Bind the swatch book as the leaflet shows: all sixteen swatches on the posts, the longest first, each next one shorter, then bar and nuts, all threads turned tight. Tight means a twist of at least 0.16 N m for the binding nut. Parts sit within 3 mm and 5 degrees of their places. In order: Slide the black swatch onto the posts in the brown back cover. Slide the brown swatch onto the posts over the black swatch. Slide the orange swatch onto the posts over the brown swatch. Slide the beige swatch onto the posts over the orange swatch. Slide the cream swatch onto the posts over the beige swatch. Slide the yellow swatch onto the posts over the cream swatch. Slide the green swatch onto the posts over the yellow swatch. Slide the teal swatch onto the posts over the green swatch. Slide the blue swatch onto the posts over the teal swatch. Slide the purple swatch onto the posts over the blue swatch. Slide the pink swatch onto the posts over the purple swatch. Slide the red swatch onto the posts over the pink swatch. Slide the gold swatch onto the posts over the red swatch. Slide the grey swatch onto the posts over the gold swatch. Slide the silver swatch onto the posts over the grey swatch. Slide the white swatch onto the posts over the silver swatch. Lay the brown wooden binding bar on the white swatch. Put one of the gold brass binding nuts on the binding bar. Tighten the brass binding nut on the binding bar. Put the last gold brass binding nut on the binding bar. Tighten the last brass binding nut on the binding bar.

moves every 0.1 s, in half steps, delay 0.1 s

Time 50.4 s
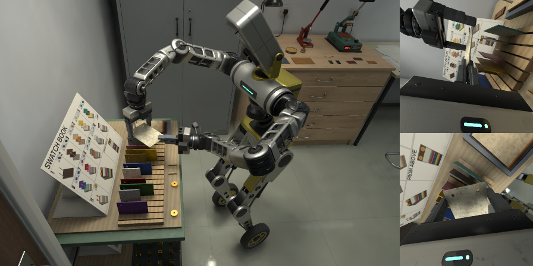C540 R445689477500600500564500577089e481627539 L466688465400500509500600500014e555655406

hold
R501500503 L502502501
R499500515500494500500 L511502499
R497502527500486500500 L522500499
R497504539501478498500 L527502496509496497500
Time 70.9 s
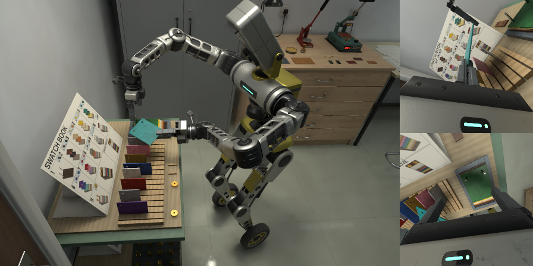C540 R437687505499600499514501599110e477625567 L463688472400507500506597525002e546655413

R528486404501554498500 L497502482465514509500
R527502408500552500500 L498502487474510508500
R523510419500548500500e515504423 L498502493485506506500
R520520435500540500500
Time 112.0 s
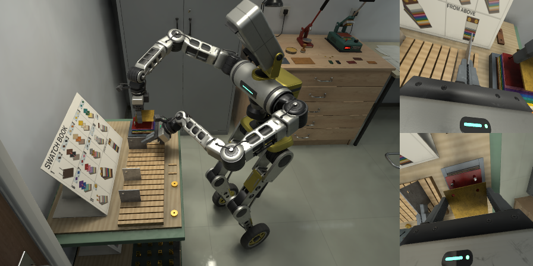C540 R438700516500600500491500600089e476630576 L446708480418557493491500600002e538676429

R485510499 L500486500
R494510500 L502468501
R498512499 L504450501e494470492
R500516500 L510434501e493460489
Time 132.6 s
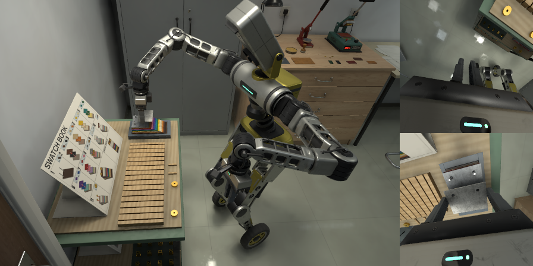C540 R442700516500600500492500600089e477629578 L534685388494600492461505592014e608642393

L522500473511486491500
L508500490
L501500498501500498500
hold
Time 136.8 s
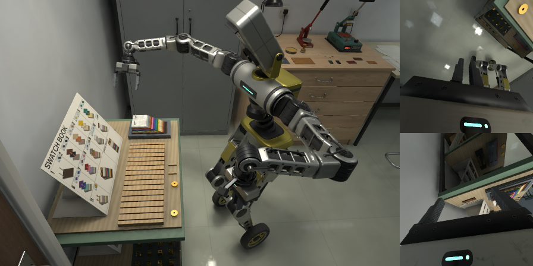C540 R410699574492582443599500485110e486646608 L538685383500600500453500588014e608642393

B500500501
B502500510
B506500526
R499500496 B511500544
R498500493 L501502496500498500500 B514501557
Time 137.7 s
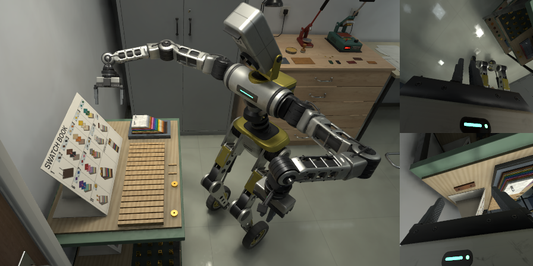C540 R396699531504582443600500507110e464646581 L563685373500600500435500576014e629642397

B506500526
R499500504 L498498503
R500500507 L496498502
L497500500
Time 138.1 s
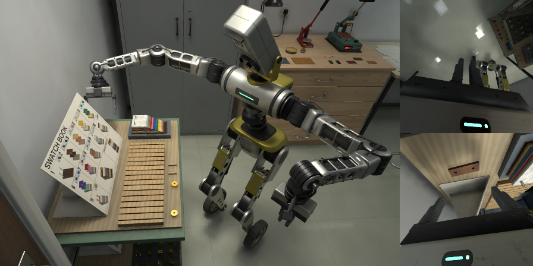C540 R394699513509582444599500515110e456646568 L573685370500600500428500570014e638642400

hold
hold
hold
hold
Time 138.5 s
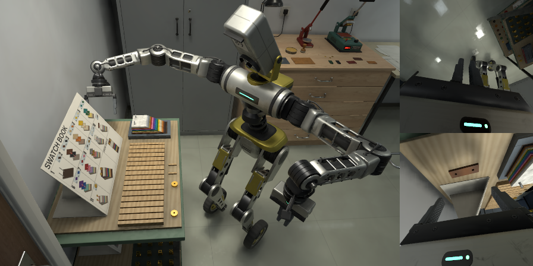C540 R394699514509582444599500515110e457646569 L572685370500600500429500570014e637642400

R500516500
R500534500
R500550500
R500556500
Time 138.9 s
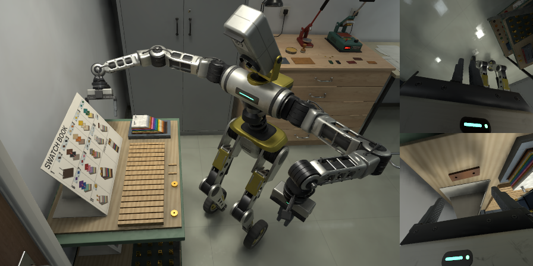C540 R394704514509582444599500515110e457648569 L572685370500600500429500570014e637642400

R500550500
R498540499
R500522500
R500508500
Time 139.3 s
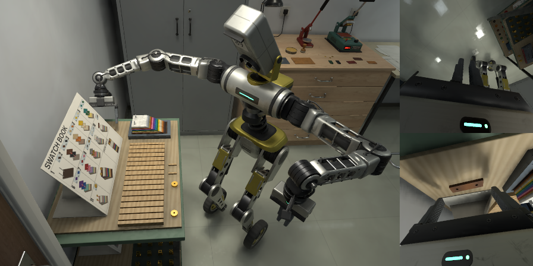C540 R394714514509582444599500515110e456652567 L572685370500600500429500570014e637642400

hold
hold
R502504497
R503510492
R504516488
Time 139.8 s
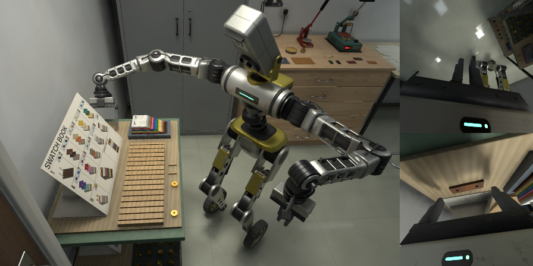C540 R394714514508582443599500515110e456652567 L572685370500600500429500570014e637642400

R504520484
R506522482
R504522484498502499500
R502518487
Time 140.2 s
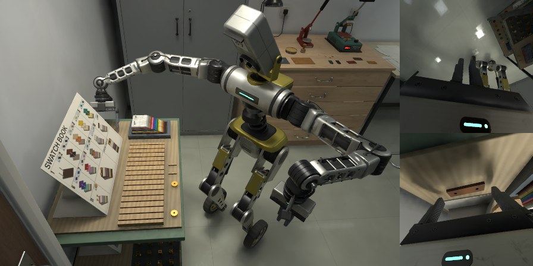C540 R395718511509582444599500515110e455654565 L572685370500600500429500570014e637642400

R501514491500500500465
R501508496
R500502497
hold
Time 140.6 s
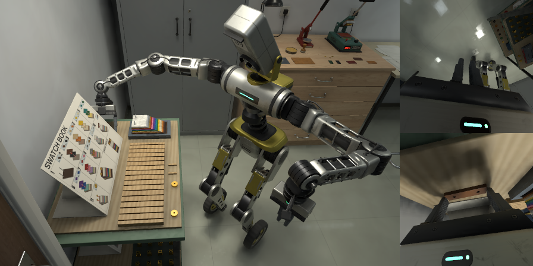C540 R395721508509582443599500514089e455655564 L572685370500600500429500570014e637642400

R502498501502504501500
R512488504507520497500
R524474507513538495500
R536462508516552494500
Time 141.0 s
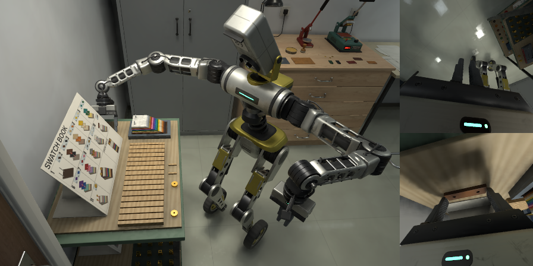C540 R396720509505583445600499508089e456653567 L572685370500600500429500570014e637642400

R541458508515560496500
R543458506512562497500
R543460506510562497500
R540460506507564500500
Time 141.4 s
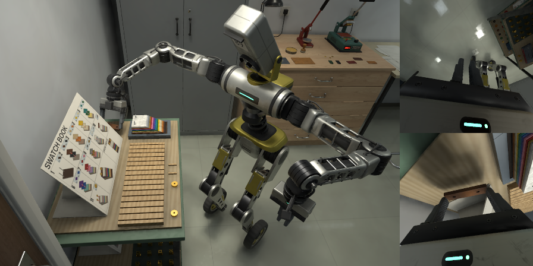C540 R404712510486589456594498467089e463648583 L572685370500600500429500570014e637642400

R540456509506568502500
R542452510503574507500
R546452511500576510500
R547456509496578512500
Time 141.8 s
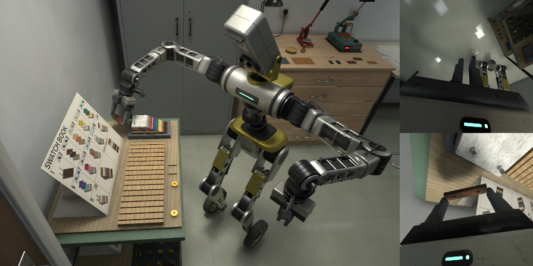C540 R413702512465589471566502425089e468650591 L572685370500600500429500570014e637642400

R547462509492576514500
R539480508491562513500
R527498507492544511500
R515514503495524506500
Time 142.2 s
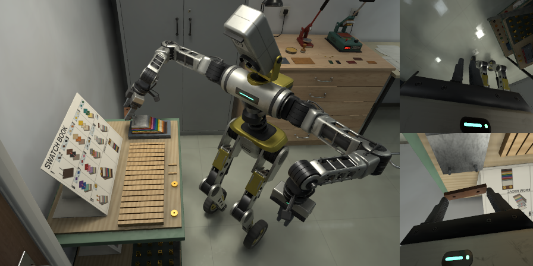C540 R423694514446584490519501402089e468649590 L572685370500600500429500570014e637642400

R506522502
R500516500501502498500
hold
hold
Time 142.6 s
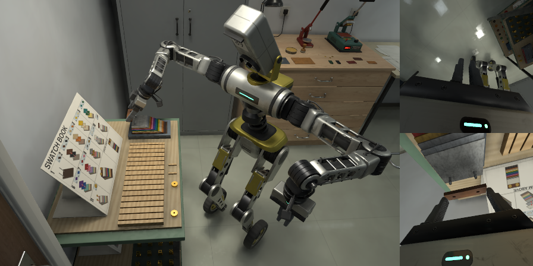C540 R425697515443582495508500400089e467649589 L572685370500600500429500570014e637642400

hold
R507500500
R516500502
R520502502
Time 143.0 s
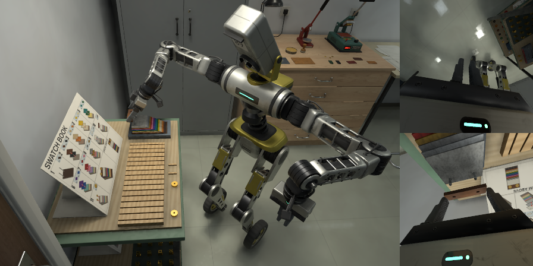C540 R426697515443582495508500400089e467649589 L572685370500600500429500570014e637642400

R522504501
R517508500
R512510501
R504512501
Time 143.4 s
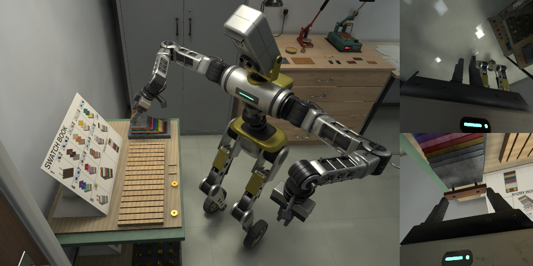C540 R430699515443582495508500400089e467649590 L572685370500600500429500570014e637642400

R500514500
R500516500
R500516500
R500514500
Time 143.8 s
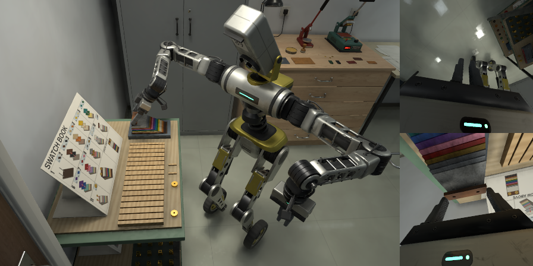C540 R430702515443582495508500400089e467650590 L572685370500600500429500570014e637642400

R500512500
R500510500
R501508498
hold
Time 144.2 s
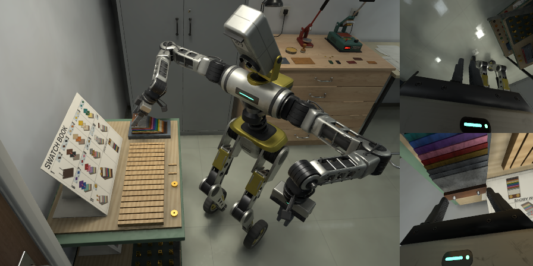C540 R430704515443582495508500400089e467650589 L572685370500600500429500570014e637642400

R500502500
hold
hold
R500502500500500500521
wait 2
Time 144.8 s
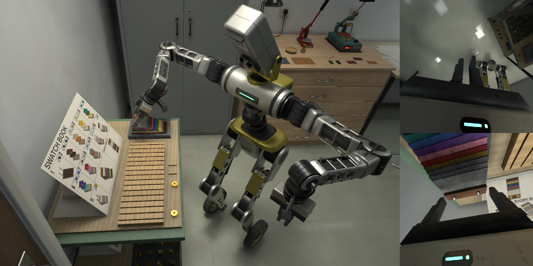C540 R430705515443582495508500400110e467650589 L572685370500600500429500570014e637642400

hold
R504492501
R513482499500498500500
R525474489507490497500
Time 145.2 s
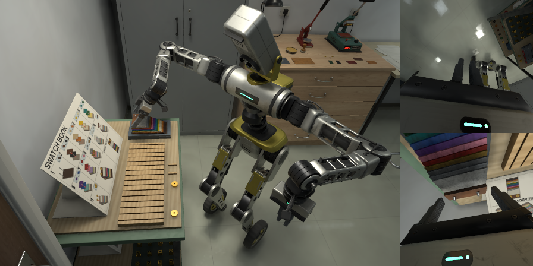C540 R431704515443582495508500400110e467650589 L572685370500600500429500570014e637642400

R540472475518476496500
R551476456527458493500
R555482444534446490500e467456439
R552494431540436489460
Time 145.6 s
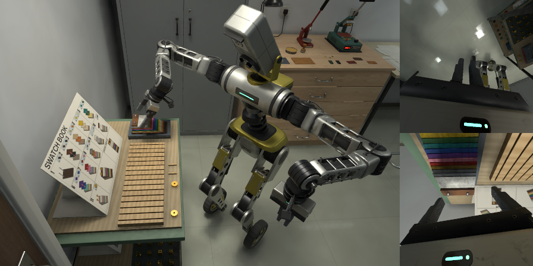C540 R440698508448585495531514406110e464647584 L572685370500600500429500570014e637642400

R548510423543428489460
R548520416542420486460
R550522410542412483472e479464392
R553524405542406483500e486470389
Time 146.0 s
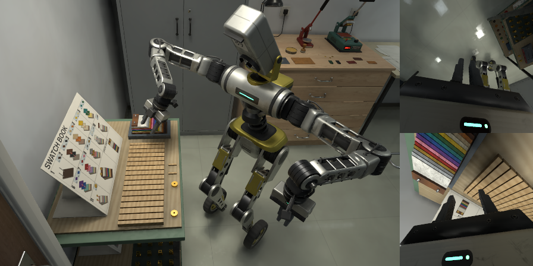C540 R451700491458591497577533445043e457637565 L572685370500600500429500570014e637642400

R556524402540400482500e493482389
R557526400536396481500e501492392
R554524401530396482500
R553524402527396483500
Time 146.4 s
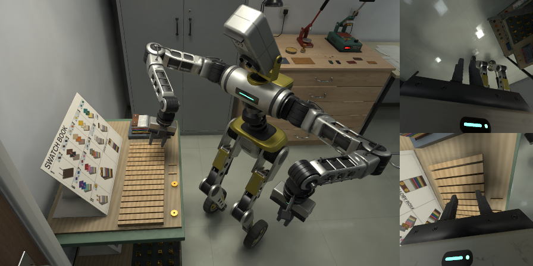C540 R463706470473596498594527523042e456632540 L572685370500600500429500570014e637642400

R554524404523398482500
R551522409517402483500
R546520415513406482500
R542520422509414484500
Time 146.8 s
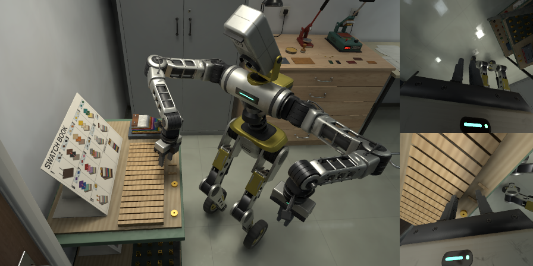C540 R475711450487599499554508584042e459637519 L572685370500600500429500570014e637642400

R539518429505422486500
R533514440504434488500
R527512453503446490500
R518508468500462493500
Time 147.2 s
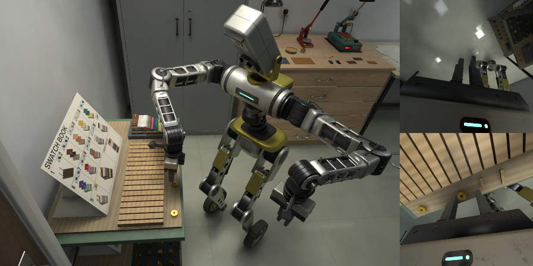C540 R483714435498600500504500600042e465644505 L572685370500600500429500570014e637642400

R508504486
hold
hold
hold
R500506500
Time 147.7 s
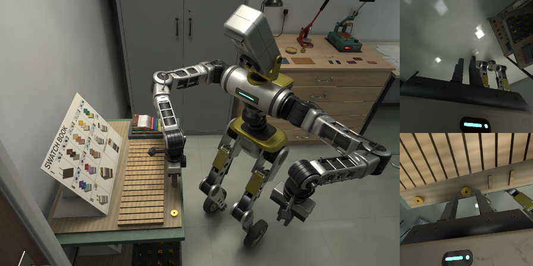C540 R485715433500600500492500600042e467646501 L572685370500600500429500570014e637642400

R500512500
R500518500
R500520500
R500522500499498502500
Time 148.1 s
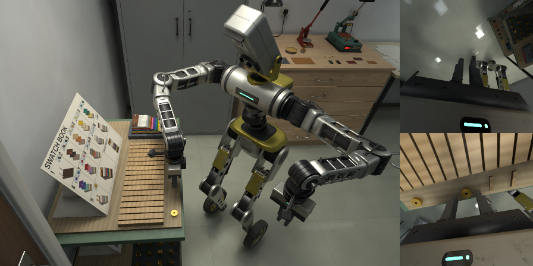C540 R485718433500600500492500600042e467647501 L572685370500600500429500570014e637642400

R498522499
R500520500500500500500
R499514502500500500476
R499508502500500500500
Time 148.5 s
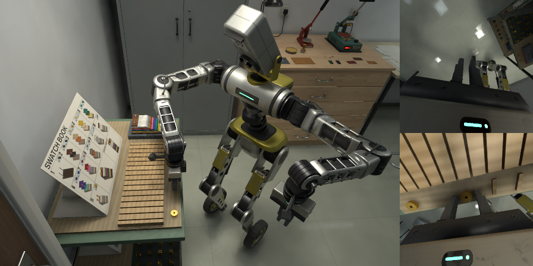C540 R485722433500600500491500600042e467649501 L572685370500600500429500570014e637642400

hold
R500502500
R500500500e502494497
R500486500e502484497
R499468502500500500490
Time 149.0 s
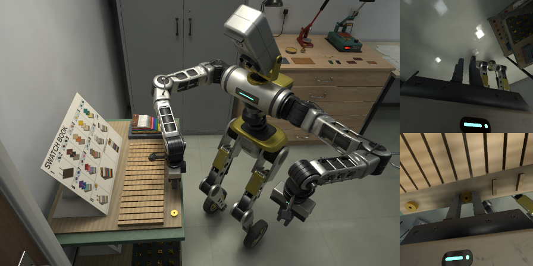C540 R484723433500600500491500600025e468649500 L572685370500600500429500570014e637643400

R493450510500498500500
R486442522500496500500
R479436536500494500500
R468434551500492500500
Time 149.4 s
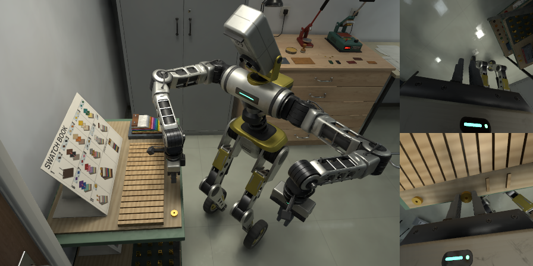C540 R483713435500600499490501599025e466644504 L572685370500600500429500570014e637642400

R460440562501490498500
R454450571503488500500
R448466579502486501500
R445482586500486500500
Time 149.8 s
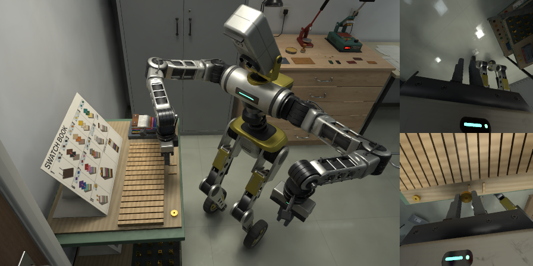C540 R475701448500600500482500598025e459637518 L572685370500600500429500570014e637642400

R442494591501484498500
R440498594503484500500e486502596
R437500598502484501500e492504600
R436500599500482500500e498512602
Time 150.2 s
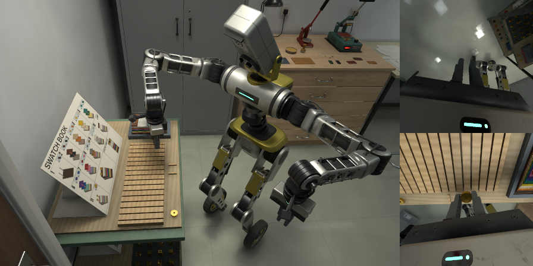C540 R462698467500600500471500596025e454637539 L572685370500600500429500570014e637642400

R436502599500482500500e506514598
R437502598502484501500
R440500594502484501500
R442500591503484500500
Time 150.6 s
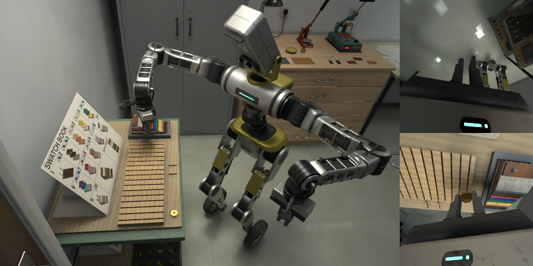C540 R448699489500600499459501591025e455640561 L572685370500600500429500570014e637643400

R444500585502486501500
R448502579500486500500
R453500572500488500500
R459500564502490501500
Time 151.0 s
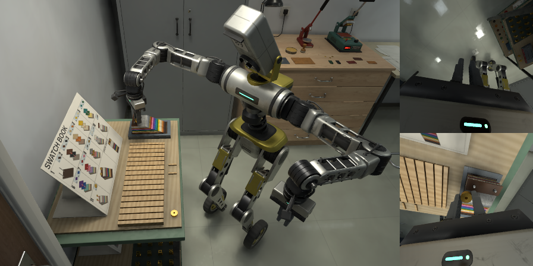C540 R436699507500600499449500586025e460645576 L572685370500600500429500570014e637643400

R467500553502492501500
R475500541500492500500
R486500522
R495500506
